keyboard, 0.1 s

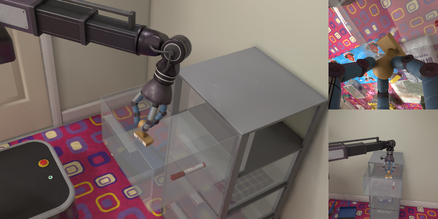R -6 780 863, -31 93 -18, 85 18 -50, 26, tips 0 -21 146, 19 10 146, -18 10 145. Camera 1031, 4 64 77, 100 -7 0

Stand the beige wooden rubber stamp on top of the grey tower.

> r10 x15
